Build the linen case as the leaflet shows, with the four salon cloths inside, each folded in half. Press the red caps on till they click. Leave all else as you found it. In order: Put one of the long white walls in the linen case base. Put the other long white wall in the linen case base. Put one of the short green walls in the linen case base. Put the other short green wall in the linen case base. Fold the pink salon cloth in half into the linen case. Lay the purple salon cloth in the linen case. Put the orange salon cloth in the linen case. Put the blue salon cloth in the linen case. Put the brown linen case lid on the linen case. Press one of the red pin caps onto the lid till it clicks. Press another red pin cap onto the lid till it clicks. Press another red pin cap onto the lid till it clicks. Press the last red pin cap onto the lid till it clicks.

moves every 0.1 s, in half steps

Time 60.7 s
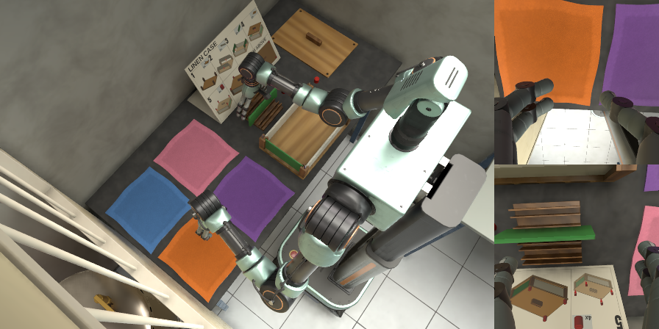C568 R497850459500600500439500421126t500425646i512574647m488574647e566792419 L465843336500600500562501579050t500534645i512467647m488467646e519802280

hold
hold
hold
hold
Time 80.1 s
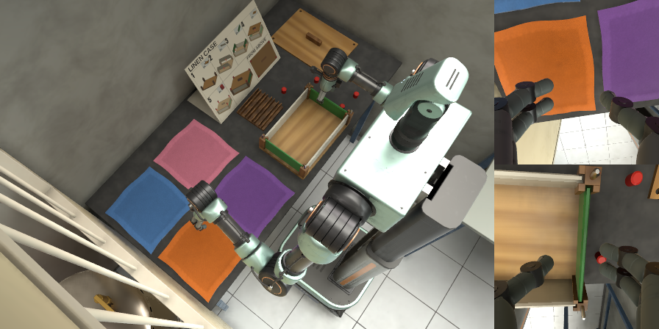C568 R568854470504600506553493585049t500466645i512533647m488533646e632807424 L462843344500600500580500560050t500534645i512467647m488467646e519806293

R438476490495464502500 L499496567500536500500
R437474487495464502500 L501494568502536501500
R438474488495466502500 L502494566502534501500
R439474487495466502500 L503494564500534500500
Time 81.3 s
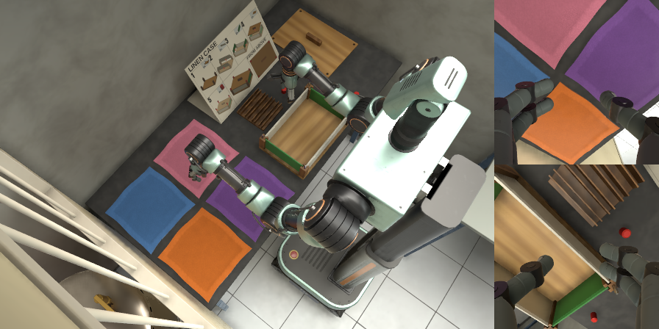C568 R531844466500600500483500599050t500466645i512533647m488533646e591806419 L459841379500600500600500498050t500534645i512467647m488467646e520803334

R441490496500464500500 L494494546500528500500
R443490497501466503500 L493494544500528500500
R442488495501464503500 L494494546502528501500
R442488495500464500500 L493494544502528501500
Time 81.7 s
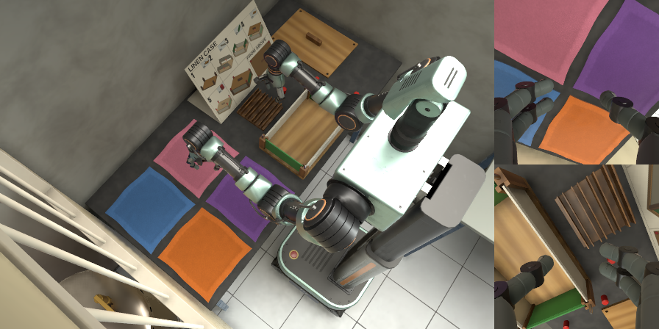C568 R517842465500600500456500590050t500466645i512533647m488533646e580801419 L457841390500600500597500476050t500534645i512467647m488467646e518799341

R444488496500466500500 L495494545502528501500
R444490496500466500500 L493494544500528500500
R440492494502468501500 L495494549500526500500
R438492490501472503500 L498494555500524500500
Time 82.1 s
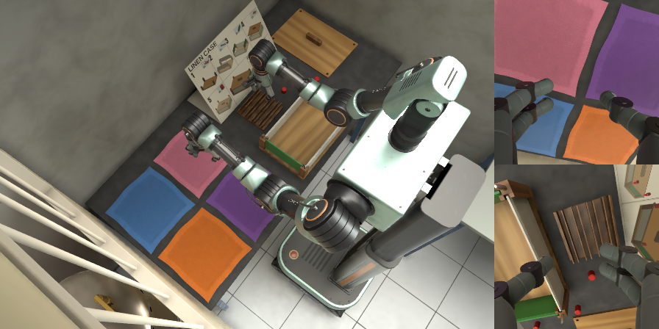C568 R505841464501600500436501576050t500466645i512533647m488533646e570794421 L455840400500600500590500457050t500534645i512467647m488467646e515794348

R437494483501478503500 L502496562502520501500
R437496478501482503500 L504498565502518501500
R435496478502484501500 L505498568501516503500
R437496478502484501500 L505498568501516503500
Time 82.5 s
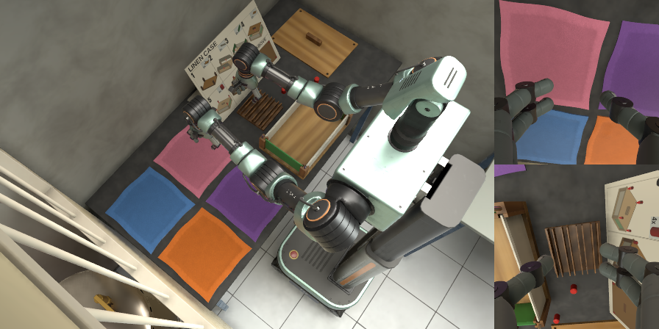C568 R491840461500600500425500566050t500466645i512533647m488533646e561786422 L455840414500600500584500445050t500534645i512467647m488467646e512786357

R450498483501486503500 L504498554504512502500
R464498486501490503500 L503496538504510502500
R482498491 L503496520
hold
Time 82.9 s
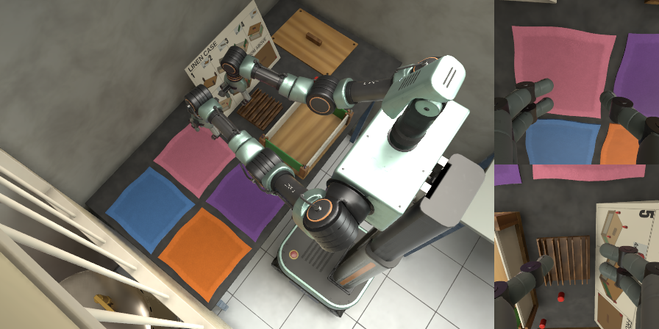C568 R482840458499600501421499561050t500466645i512533647m488533646e555779423 L455840423499600501579502439050t500534645i512467647m488467646e510780362

L504498497500500500500
hold
hold
hold
hold
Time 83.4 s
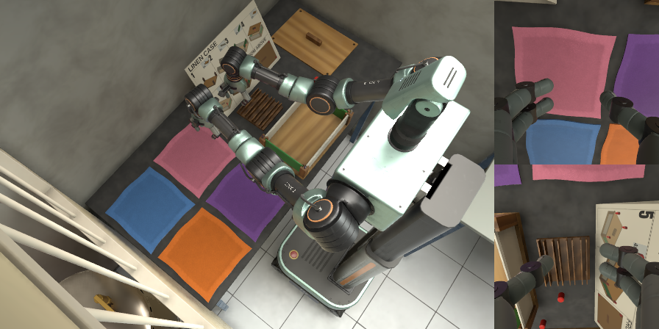C568 R482840458499600501421499561050t500466645i512533647m488533646e555779423 L455840423499600501579502439050t500534645i512467647m488467646e510780362

L502498496
L501498494
hold
hold
hold
